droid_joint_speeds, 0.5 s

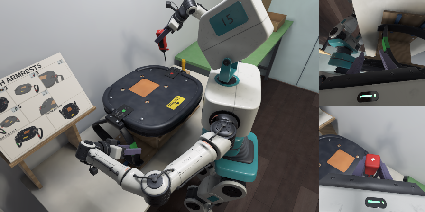R joints 126 63 -77 111 88 -100 41, 478 -318 516, 67 -5 -74, 5 -99 11, 42. L joints 87 61 -89 78 137 -97 103, 420 263 242, -36 -66 -66, 93 -22 -28, 60. Torso joints 329. Base. Camera 86 816 1057, 25 -71 -66, -95 -31 -3

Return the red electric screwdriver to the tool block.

[-0.13, 0.53, -0.06, 0.15, -0.22, 0.09, -0.16, 0.75, 0.00, 0.00, 0.00, 0.00, 0.00, 0.00, 0.00, 0.53, 0.000, 0.000, 0.000, 0.000]
